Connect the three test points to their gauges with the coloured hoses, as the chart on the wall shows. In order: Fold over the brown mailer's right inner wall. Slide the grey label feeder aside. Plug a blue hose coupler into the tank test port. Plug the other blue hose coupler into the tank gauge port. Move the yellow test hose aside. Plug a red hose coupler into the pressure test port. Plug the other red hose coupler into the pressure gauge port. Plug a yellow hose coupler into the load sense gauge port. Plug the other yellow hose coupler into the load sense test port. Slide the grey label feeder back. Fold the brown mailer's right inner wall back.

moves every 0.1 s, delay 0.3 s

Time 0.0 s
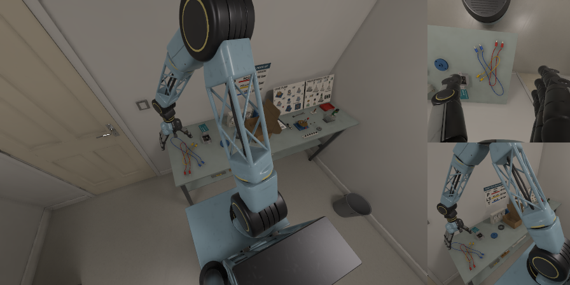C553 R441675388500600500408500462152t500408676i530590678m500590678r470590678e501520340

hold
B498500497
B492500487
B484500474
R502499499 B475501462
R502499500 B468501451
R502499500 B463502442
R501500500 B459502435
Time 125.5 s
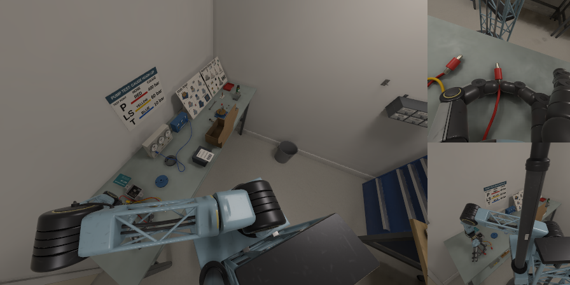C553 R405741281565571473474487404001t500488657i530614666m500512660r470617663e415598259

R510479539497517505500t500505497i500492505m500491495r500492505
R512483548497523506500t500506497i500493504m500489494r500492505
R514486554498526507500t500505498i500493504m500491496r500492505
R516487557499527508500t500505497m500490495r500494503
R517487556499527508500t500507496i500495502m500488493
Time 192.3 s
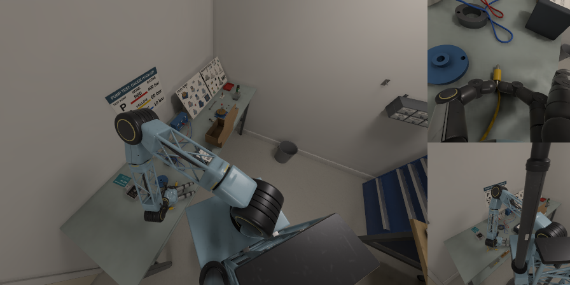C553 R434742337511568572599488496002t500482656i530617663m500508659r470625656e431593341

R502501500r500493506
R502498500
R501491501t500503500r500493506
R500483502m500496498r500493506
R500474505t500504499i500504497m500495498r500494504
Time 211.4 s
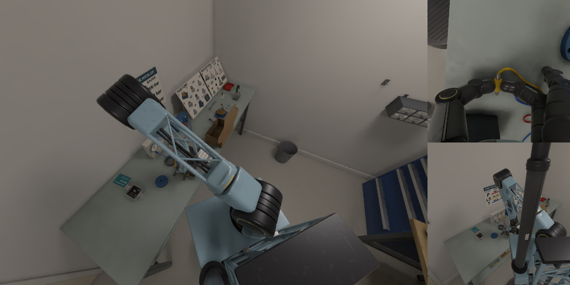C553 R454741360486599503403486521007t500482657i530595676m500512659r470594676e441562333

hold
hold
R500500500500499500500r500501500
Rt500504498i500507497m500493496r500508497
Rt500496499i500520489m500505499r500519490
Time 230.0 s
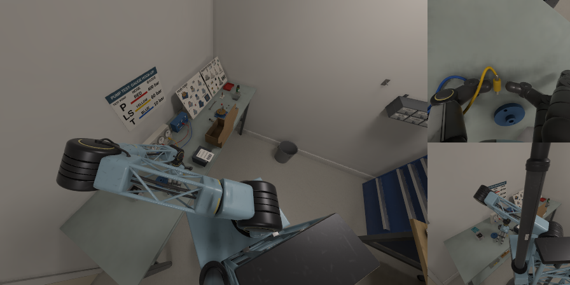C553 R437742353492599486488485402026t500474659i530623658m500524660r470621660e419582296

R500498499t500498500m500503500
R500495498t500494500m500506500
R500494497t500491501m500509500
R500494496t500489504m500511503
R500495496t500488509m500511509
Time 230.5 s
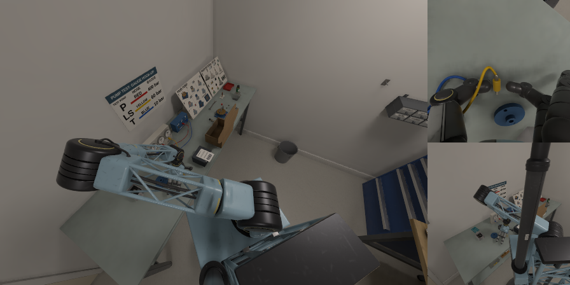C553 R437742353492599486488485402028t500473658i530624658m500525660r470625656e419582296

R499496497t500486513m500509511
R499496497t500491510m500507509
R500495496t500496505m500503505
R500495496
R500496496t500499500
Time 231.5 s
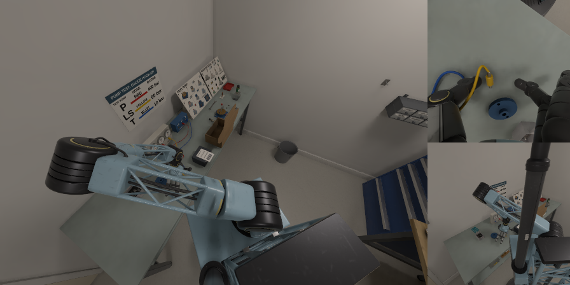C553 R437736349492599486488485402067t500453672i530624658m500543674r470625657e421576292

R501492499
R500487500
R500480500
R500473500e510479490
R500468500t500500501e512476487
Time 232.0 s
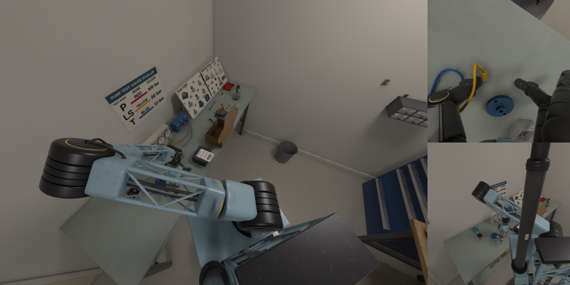C553 R437734347492599486488485402066t500454671i530624658m500543674r470625657e421573290

R500468500e513475488
R500471500e512477490
R501477500
R500485500
R500492500
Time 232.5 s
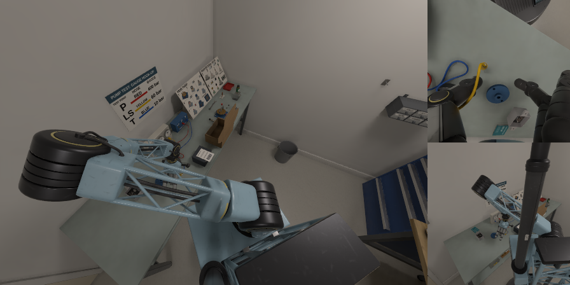C553 R436719347491599486488485402066t500454672i530624658m500543674r470625657e427561286

R500497500t500501499
hold
hold
hold
hold
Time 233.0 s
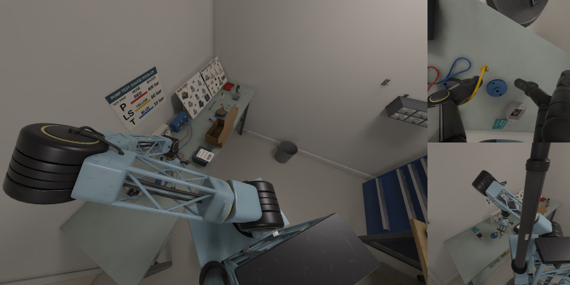C553 R437712347492599486488485402066t500454672i530624658m500543674r470625657e430556283

hold
hold
hold
hold
hold
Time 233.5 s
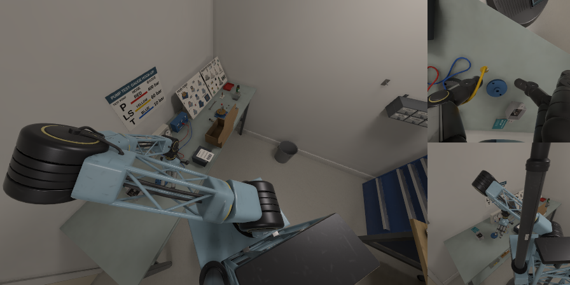C553 R436712347492599486488485402065t500455671i530624658m500543674r470625657e430556283

hold
R499500498
R497502496501500500500
R495505493502500500500
R493507491503500500500
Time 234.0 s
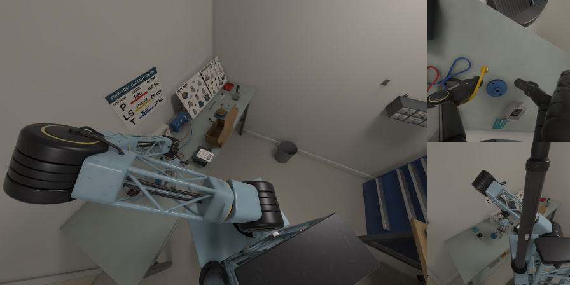C553 R436712347492599486488485402065t500455671i530624658m500543674r470625657e430556283

R491508488503500500500
R490509486503500500500e496507480
R490510487503500499500t500500501e495508480
R492511488503500499500e496507484
R496512491e496507491
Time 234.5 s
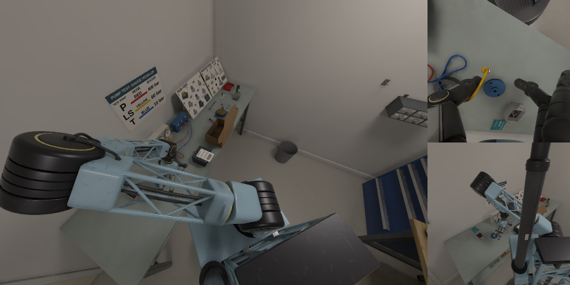C553 R433715343492599489488488401065t500454671i530624658m500543674r470625657e430557279

R502513495502500500500
R506514498
R508514499
R510514500t500500499
R512513501
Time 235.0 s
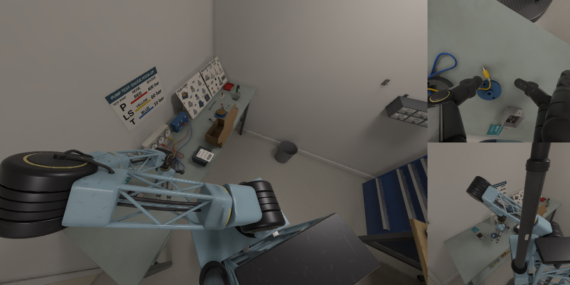C553 R430721338493600493488492401066t500454672i530624658m500543674r470625657e427561272

R513512500e494512506
R513510500e494511504
R512509500e495510505
R512510501e495510506
R512509501e496510505
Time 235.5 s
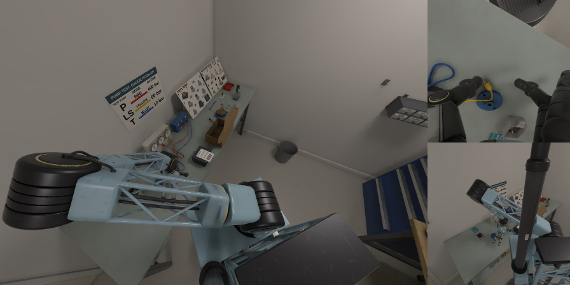C553 R436729338493600494488493401065t500454671i530624658m500543674r470625657e424567275

R510507500t500498503m500502503
R508505499t500495505m500505505
R505503499t500492505m500508504
Rt500490503m500509502
R500500498t500489501m500510500
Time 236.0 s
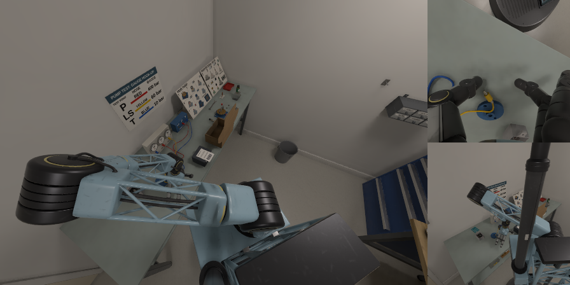C553 R442733338493600494488493401067t500454672i530624658m500544674r470625657e422572278

R500499498t500488500m500511500
R500499498t500488500m500512500
R500499498t500488500m500512500
R500499498t500487500m500512500
R500499498
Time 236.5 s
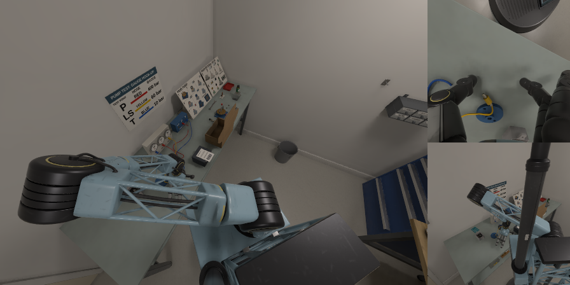C553 R443734337493600494488493401094t500440676i530624658m500558678r470625657e421573278

R500499498
R500499498t500498499
R500499498
R500499498
R500499498t500499500
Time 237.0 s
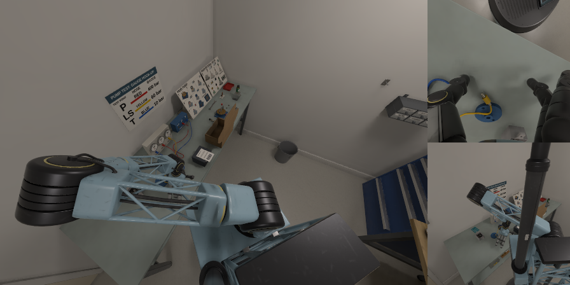C553 R443734336493600494488493401124t500425676i530624658m500573679r470625657e422572277

hold
R500499498
R500499498
R500499498
R500499498
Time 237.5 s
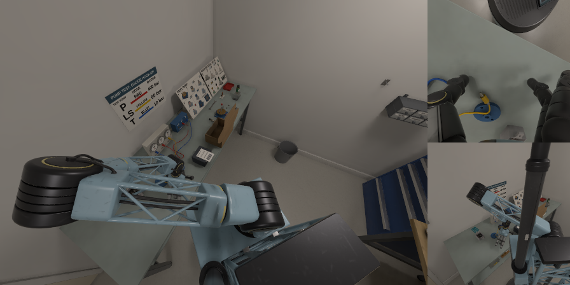C553 R442733335493600494488493401125t500425676i530624658m500573679r470625657e422571276

R500499498
R500499498
R500499498
hold
hold
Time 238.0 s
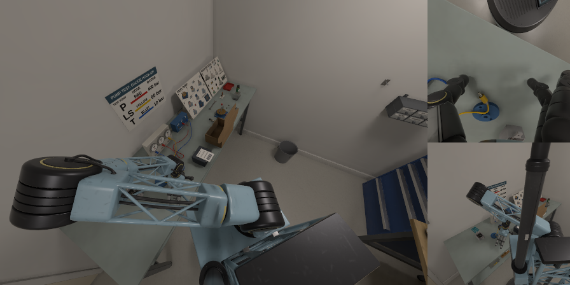C553 R442733334493600494488493401125t500424676i530624658m500573679r470625657e422570275

hold
R500497500t500504500m500498499
R500492500t500508500m500495499e503495497
R500486501t500511500m500492500e505489495
R498482502500498500500t500510500m500490500
R492480506500494501500t500507500m500489500
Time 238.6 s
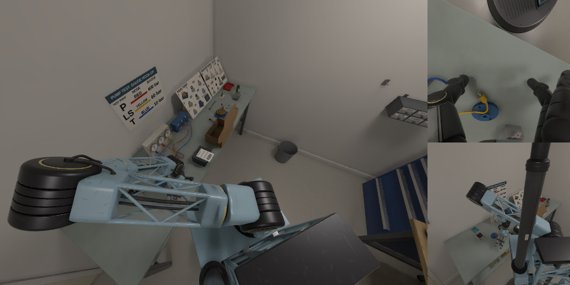C553 R442732334493600494488493401124t500425676i530624658m500573678r470625657e423570275

R486480510500489501500t500505500m500488500
R478484514500484501500t500505500m500489500e505491501
R472488518500480502500t500507500m500489500e501498503
R471494519500479502500t500508500m500489495e498504507
R474498518500481502500t500509500m500488490e496506509
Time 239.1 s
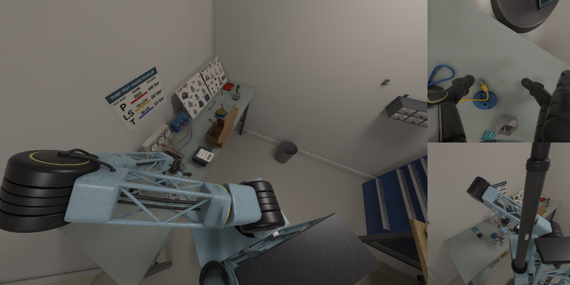C553 R439723336492599493497493400098t500437676i530624658m500558678r470625657e427562274

R481503513500486501500t500508500m500489486
R487506508500491501500t500508498m500490487
R494508504t500510493m500490492
R499506502t500511488m500496496
R500503500t500511484m500497499
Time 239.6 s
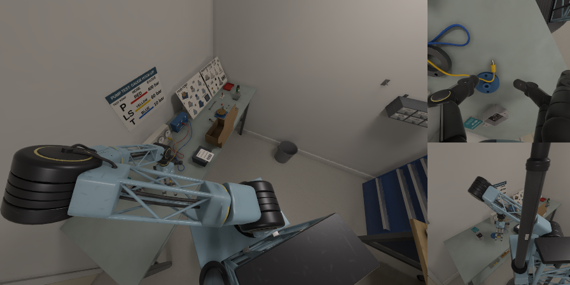C553 R426721344493599490530493405069t500447676i530624658m500539668r470625657e426564277

R500501499t500510488m500497500
Rt500508493
Rt500502503m500497499r500499500
Rt500500504i500498501m500491496r500497503
Rt500496500i500501499m500501500r500500499
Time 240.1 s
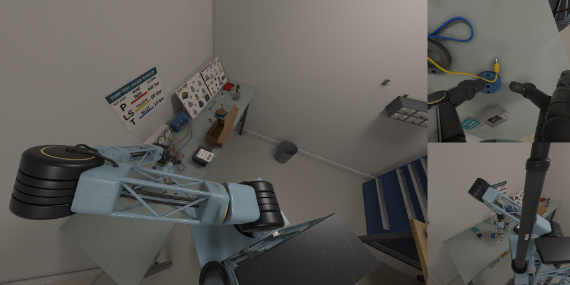C553 R424723346492599490534493406043t500464660i530624658m500530660r470625657e425566279

Rt500501497m500502501r500503497
R500501500t500503497m500503502
R500505500500499500500t500507499m500497501
R500512501500498500500t500507500m500496500
R500522501500497500500t500506500e491519506
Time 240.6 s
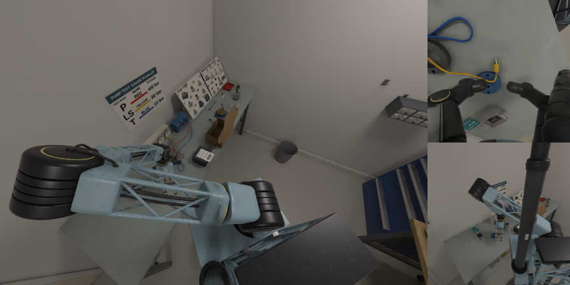C553 R424723346492599490533493406038t500465659i530621660m500527659r470620661e425566279

R500529501500497500500t500504500m500498500e489526507
R500530500500497500500t500500499m500497499e489527507
R499527501t500502498i500499501m500493497r500501499
R500520500t500501500i500502498m500500501r500504496
R500514500t500502500i500502498m500498500r500504497
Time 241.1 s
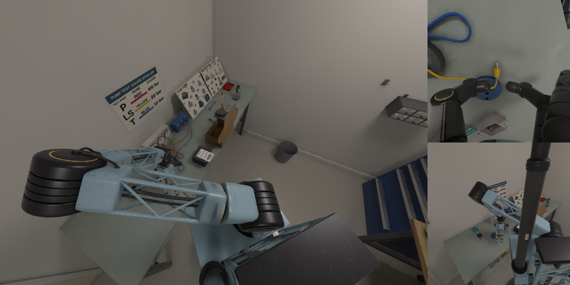C553 R424732346493599489537493407027t500473658i530623659m500524660r470621661e421573281

R501508501t500501501i500503497m500503502
R501504500r500505496
Ri500504496
Rr500501499
R500500500t500502500i500503497m500498500
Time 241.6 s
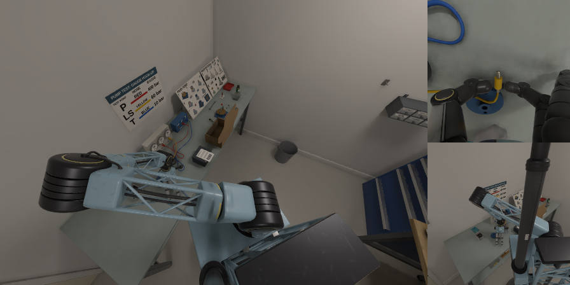C553 R424742346493599489538493408022t500475658i530622660m500521660r470622659e418581284

Rt500505500m500495500
Rt500505500m500495500
Rt500504500i500503497m500495500
Rt500503500m500495500
Rt500503500m500495500
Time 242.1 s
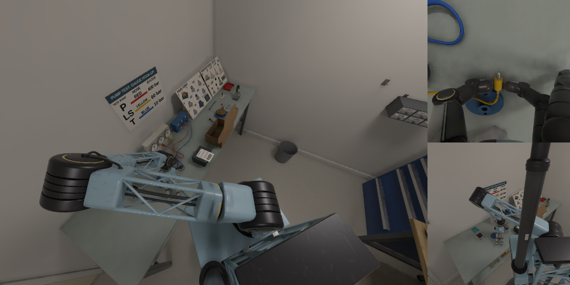C553 R424742346493599490538493408018t500477658i530621660m500519660r470623659e418581285

Rt500504500m500495500
Rt500501499m500497498r500501499
Rt500503497i500501499m500493495r500498501
Rt500506495i500497503m500488492r500494505
Rt500507495i500493505m500488493r500492506
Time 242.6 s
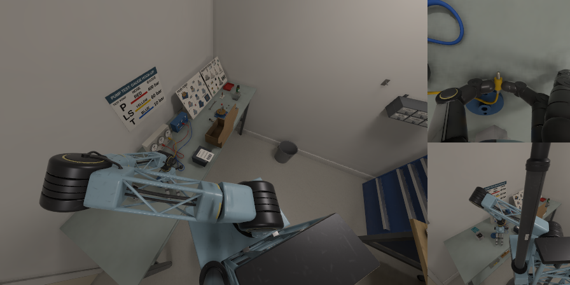C553 R424742346493599490538493408010t500481659i530621661m500514661r470623659e418581285

Rt500508496i500492506m500488494r500493505
Ri500492506r500496503
Ri500492505r500499501
Ri500494504
hold
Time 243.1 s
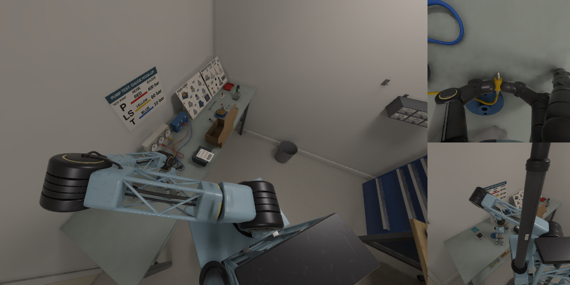C553 R424742346493599490538493408008t500481657i530613667m500513659r470608670e418581285

R500498500i500495503m500488494r500499500
R500495500
R501490500500499500500
R502486501499498499500i500497501r500495503e503491495
R505484502498496496500i500497501r500493504
